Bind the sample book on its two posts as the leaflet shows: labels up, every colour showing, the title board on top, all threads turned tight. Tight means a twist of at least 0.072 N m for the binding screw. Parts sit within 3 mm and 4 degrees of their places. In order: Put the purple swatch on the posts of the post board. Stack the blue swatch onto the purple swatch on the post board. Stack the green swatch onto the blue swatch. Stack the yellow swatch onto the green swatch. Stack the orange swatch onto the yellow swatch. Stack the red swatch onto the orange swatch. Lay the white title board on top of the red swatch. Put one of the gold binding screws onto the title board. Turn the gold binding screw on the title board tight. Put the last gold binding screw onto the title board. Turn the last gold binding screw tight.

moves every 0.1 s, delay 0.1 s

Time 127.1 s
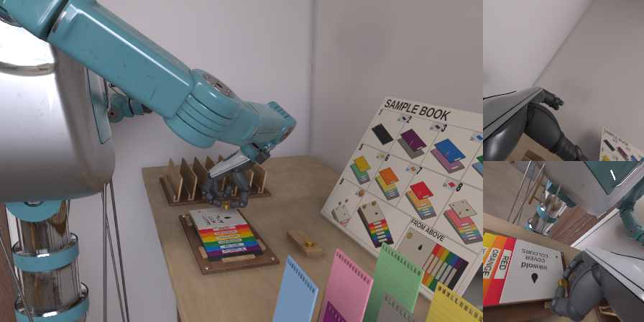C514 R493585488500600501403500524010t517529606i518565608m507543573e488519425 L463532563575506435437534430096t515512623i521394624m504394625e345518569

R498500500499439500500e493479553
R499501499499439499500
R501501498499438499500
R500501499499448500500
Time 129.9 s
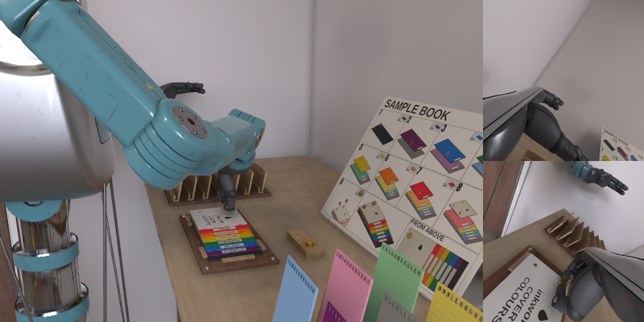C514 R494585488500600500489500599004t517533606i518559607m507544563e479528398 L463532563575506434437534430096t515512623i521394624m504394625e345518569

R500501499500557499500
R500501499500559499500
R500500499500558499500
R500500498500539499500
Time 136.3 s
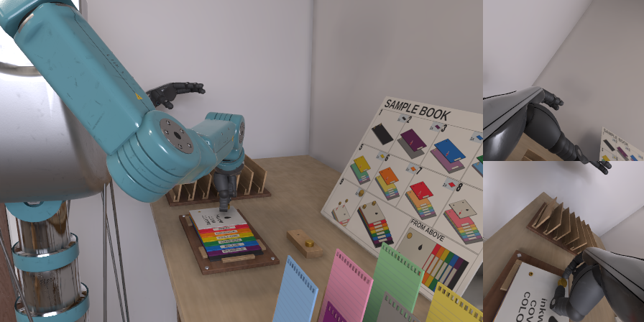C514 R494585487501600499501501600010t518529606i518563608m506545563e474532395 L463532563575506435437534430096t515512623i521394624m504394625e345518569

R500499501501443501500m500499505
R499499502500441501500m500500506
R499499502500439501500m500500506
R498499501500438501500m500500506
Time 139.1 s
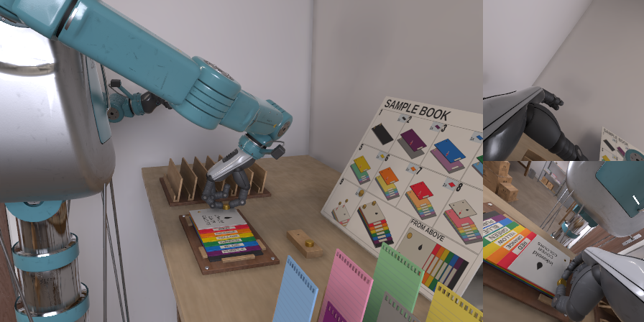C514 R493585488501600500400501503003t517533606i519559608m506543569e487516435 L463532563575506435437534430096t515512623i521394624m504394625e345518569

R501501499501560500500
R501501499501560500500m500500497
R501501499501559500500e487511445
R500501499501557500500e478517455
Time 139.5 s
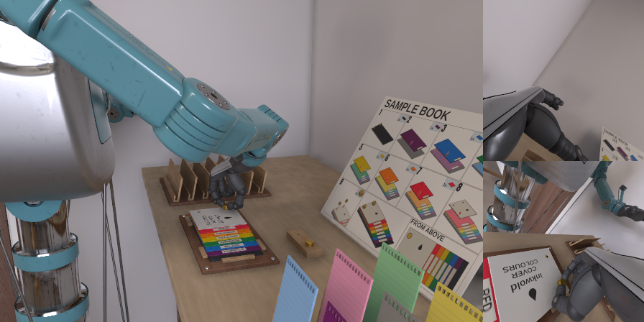C514 R494585488500600499438501579003t517533606i519559608m506543565e486523410 L463532563575506434437534430096t515512623i521394624m504394625e345518569

R499500499501556500500t501506497m500501498e464529467
R499501499501556500500e457534479
R499501499501556500500
R499501499500557499500
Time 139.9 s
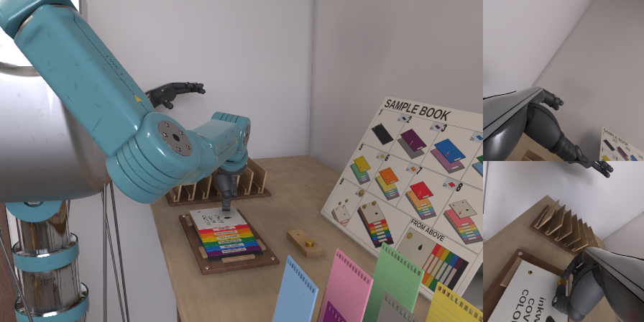C514 R494585488500600500516500599004t517533606i519559608m506544563e474532396 L463532563575506434437534430096t515512623i521394624m504394625e345518569

R499500499500559499500
R499500499500554499500
R499500500500532499500
R499500500500511499500
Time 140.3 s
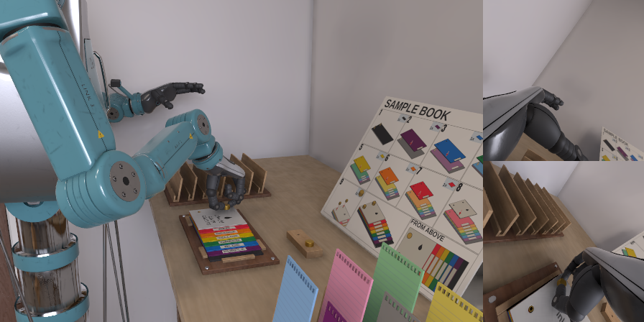C514 R494585487500600500580500560003t517533606i519559608m506544563e454545402 L463532563575506435437534430096t515512623i521394624m504394625e345518569

hold
Rt501504498i501494497m500501499
R500500501500498500500t500502499i500497498m500501500
R500500501500493500500t500501500i500499500m500500501
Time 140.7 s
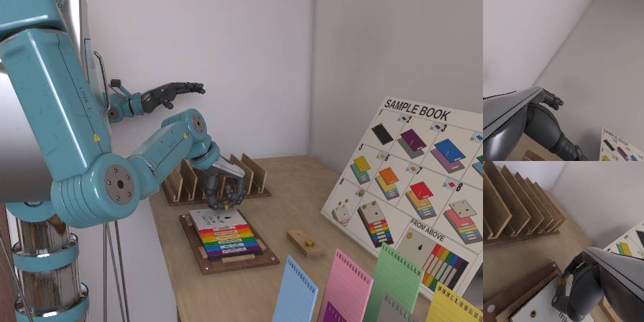C514 R494585487500600500582500557004t518533606i519559608m506545563e451546404 L463532563575506435437534430096t515512623i521394624m504394625e345518569

R500500501500483500500t500499500i500501500m500499501
R500499501500464500500t500498500i500501500m500499500
R500499501500447500500t500497501i500502500
R501498500500441500500t500497501i500503500
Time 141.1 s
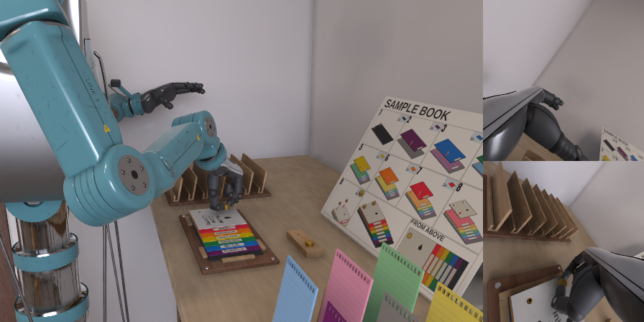C514 R493585488501600500555500583006t518532606i518561608m506544563e458543399 L463532563575506435437534430096t515512623i521394624m504394625e345518569

R501497500500442501500t500498500i500503500
R501498500500444501500t500499499i500503500m500500501e539471513
R501499501500444501500m500499505
R499499502501442501500m500500506
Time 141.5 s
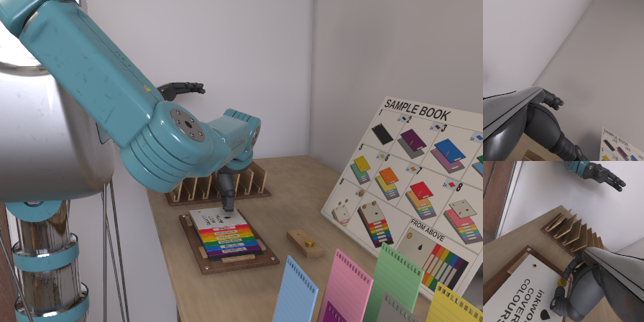C514 R494585487501600499475501597010t518529607i518564608m506544564e478529397 L463532563575506435437534430096t515512623i521394624m504394625e345518569

R499498502501440501500m500501507
R499499501500438501500i499500499m500500506
R498499501499438501500m500500505
R498499501499438500500
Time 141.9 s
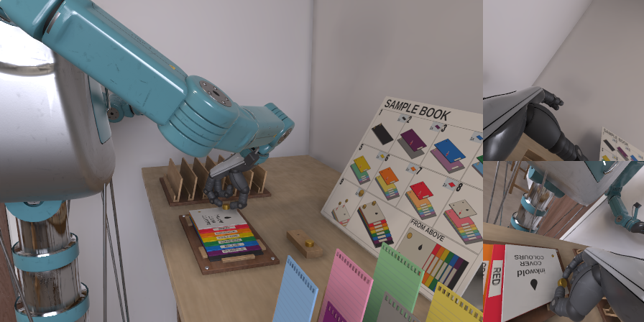C514 R493585488500600501410500543010t518529606i518565608m506544572e486522416 L463532563575506435437534430096t515512623i521394624m504394625e345518569

R498499500499438500500
R498500499499438500500e494478556
R499500499499438499500
R501501499499439499500
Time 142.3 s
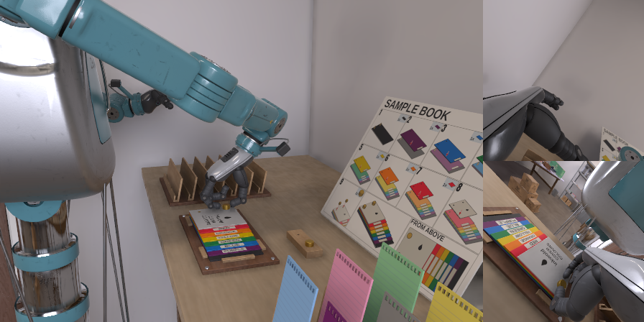C514 R493585488499600501410500456010t518529606i518565607m506544574e486514441 L463532563575506435437534430096t515512623i521394624m504394625e345518569

R500501499499442499500
R500501499499461499500
R500500500499484500500
hold
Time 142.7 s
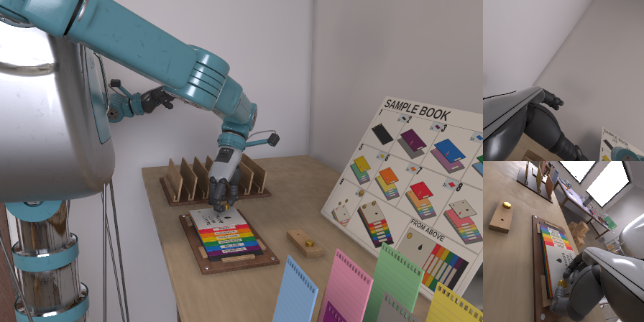C514 R493586487500600500458500409010t518529606i518565607m506544574e483511450 L463532563575506435437534430096t515512623i521394624m504394625e345518569

hold
Rt500502500i500498500
R499501500500501499500t500505500i501495500
R499501500500503499500
R500500500500505500500t500501500i501495500
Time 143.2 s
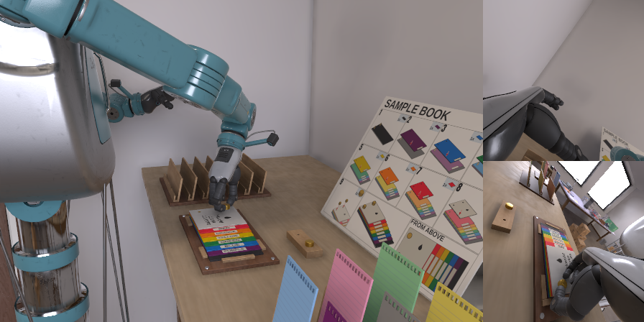C514 R493586487500600500458500409008t518531606i518563608m506544574e483511450 L463532563575506435437534430096t515512623i521394624m504394625e345518569

R500500500500508501500t500498500i500498500
R500500500500514500500t500500499i500499499
R500500500500532500500t500504498i500497498m500500497
R501500500500550500500t501507497i501495497
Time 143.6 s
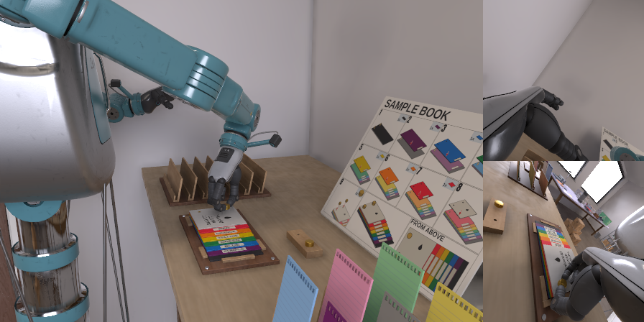C514 R493586488500600500447500415006t518531606i518560608m506544574e483511450 L463532563575506435437534430096t515512623i521394624m504394625e345518569

R501500501500558500500m500500497e512505470
R501501500500560500500t501507498i501494498m500500497
R501501500501560500500m500500497
R501501500501560500500m500500497e507516439
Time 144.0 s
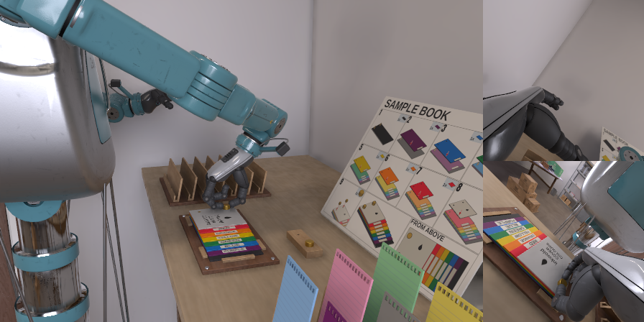C514 R493585488500600500402500479004t518533606i519559607m506544570e487514439 L463532563575506435437534430096t515512623i521394624m504394625e345518569

R501501500500561500500i501493497m500500497
R502501500500561500500
R502501499501559500500m500500497
R501501499501558500500
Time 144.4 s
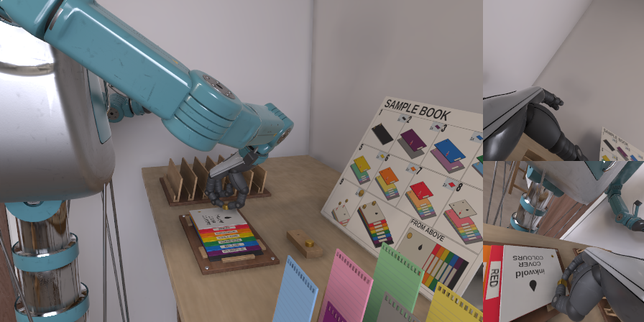C514 R493585488500600499422501562004t518533606i518559607m506544566e487521413 L463532563575506434437534430096t515512623i521394624m504394625e345518569

R500501499501555500500e474520460
R499501499501553500500m500501498e467527471
R499501499501554500500
R499501499501556499500
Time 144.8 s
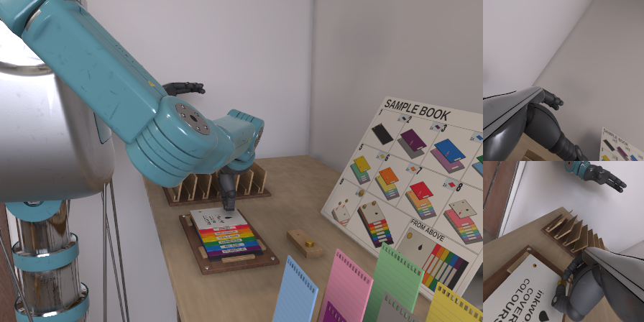C514 R494585488500600499492501600004t518533606i518559607m506544564e478529397 L463532563575506434437534430096t515512623i521394624m504394625e345518569

R499501499500557499500
R500501499500559499500
R500500499500548499500
R500500499500525499500
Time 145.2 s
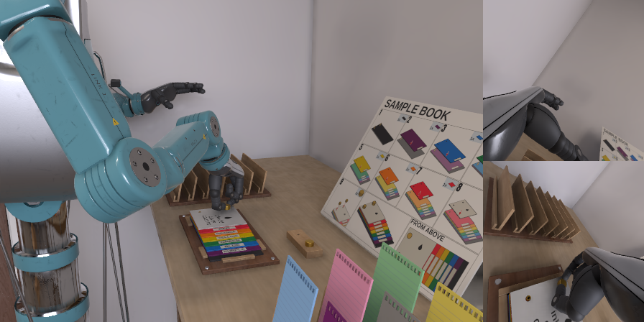C514 R494585487499600500568501573004t518533606i518559607m506545563e460542399 L463532563575506434437534430096t515512623i521394624m504394625e345518569

hold
hold
hold
R500500499500494499500t500503498i501496498
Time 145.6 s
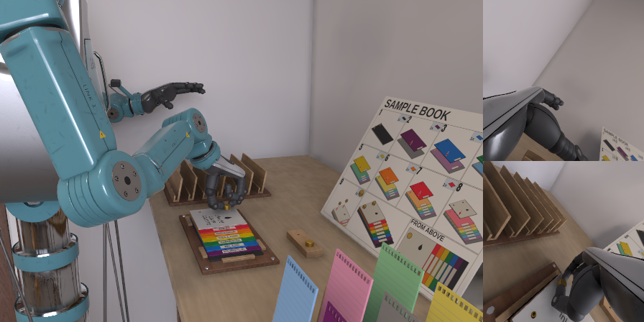C514 R494585487500600500583500556004t518533606i518559608m506545563e454546403 L463532563575506435437534430096t515512623i521394624m504394625e345518569

R500500500500485499500t499500500i500499500
R500500500500467500500t500499500i500501500
R499499501499449500500t500498500i500502500
R500498501500442500500t500497500i500503500
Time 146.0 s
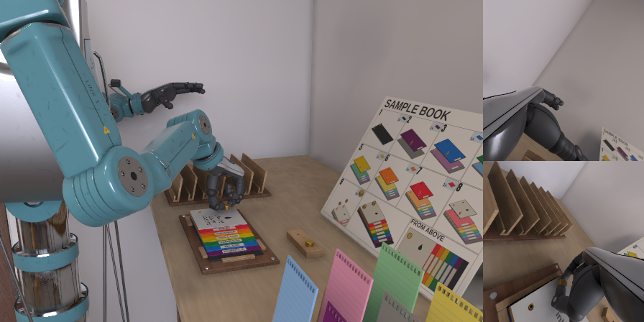C514 R494585487500600500567500574005t518533606i518560608m506545563e459542399 L463532563575506435437534430096t515512623i521394624m504394625e345518569

R500498501500443501500t500496500i500503500
R500498501501445501500t500498500m500500501e539469509
R500498501501446501500i500502500m500499505
R500498501501444501500i499501500m500500506
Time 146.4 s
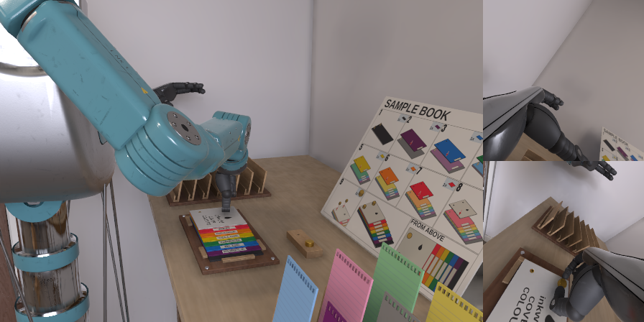C514 R494585487501600499492501600010t518529606i518563608m506545563e478528396 L463532563575506435437534430096t515512623i521394624m504394625e345518569

R499499502500441501500m500500506
R498499502500438501500m500500506
R498498502500437501500m500499505
R498498501500438500500t499500500m500500502
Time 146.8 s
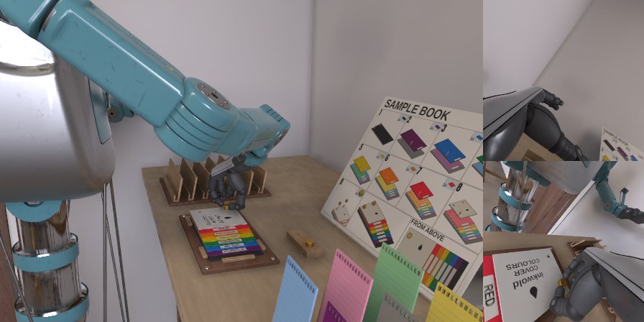C514 R494585488500600500420501560010t518529606i518564608m506544570e487522413 L463532563575506435437534430096t515512623i521394624m504394625e345518569

R498499500500438500500m500500502
R498500500500438500500
R498500500500438500500e490482552
R499500500499437500500
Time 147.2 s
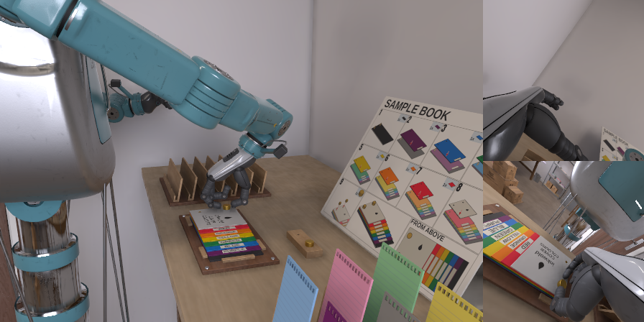C514 R493585488500600501403500476010t517529606i517564608m507544574e487515438 L463532563575506435437534430096t515512623i521394624m504394625e345518569

R500500499499437499500
R500501500499451499500
R500501500499476500500
hold
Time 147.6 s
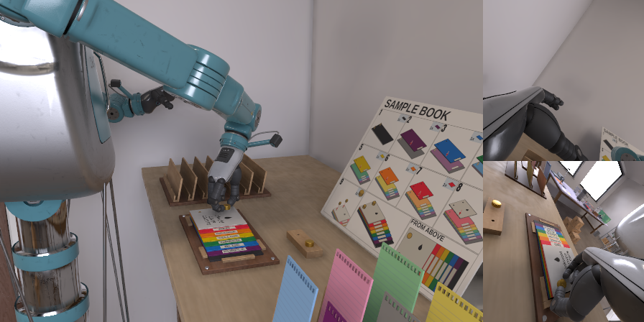C514 R493586487500600500453500412010t517529606i517564608m507544574e483511450 L463532563575506435437534430096t515512623i521394624m504394625e346518569

R500500500500499500500
hold
hold
R500500500500501500500t501505500i501495500
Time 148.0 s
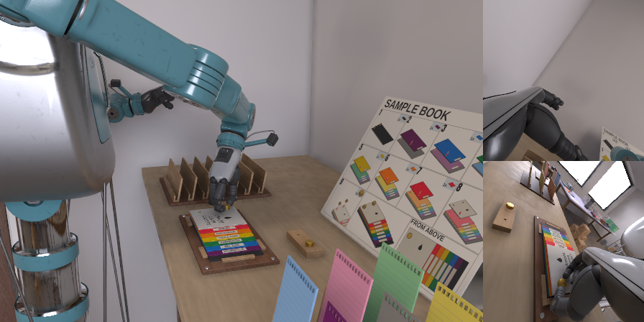C514 R493586487500600500459500409010t517529606i517564608m507544574e483511450 L463532563575506435437534430096t515512623i521394624m504394625e346518569

R500500500500502500500
R500500500500503500500t500504500i501495500
R500500499500504500500t500499499i500499499
R500500499500508500500t500501498i500498498m500500499
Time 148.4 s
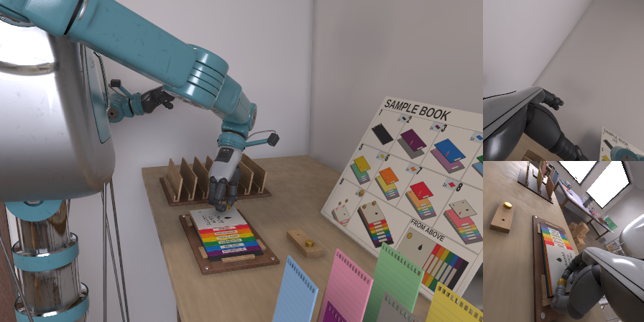C514 R493585488500600500456500410005t518532607i518560608m507544574e483511450 L463532563575506435437534430096t515512623i521394624m504394625e346518569

R500500500500515500500t501504497i501495497m500500497
R500500501500532500500t501506497i501494497
R500500501500549500500i501495498m500500497e508504484
R500500500500558500500t500506498i501493498m500500497
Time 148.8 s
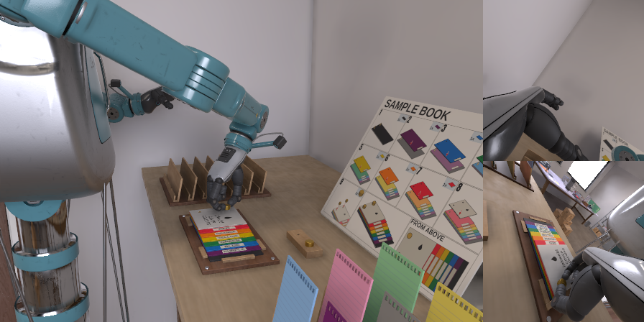C514 R493585488500600500428500431004t518533606i519559607m507544571e483512449 L463532563575506435437534430096t515512623i521394624m504394625e346518569

R501500500500560500500m500500497
R501501500501561500500i501493497m500500497e512515446
R501501500501561500500m500500497
R501501500501560500500
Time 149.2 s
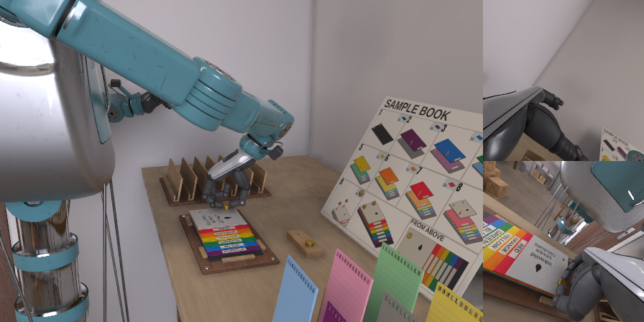C514 R493585488501600500401501512004t518533606i518559608m507544568e488516432 L463532563575506435437534430096t515512623i521394624m504394625e345518569

R502501500500560500500m500500497
R502501499501560500500e490512443
R501501499501558500500
R499501499501556501500m500501498e471523460
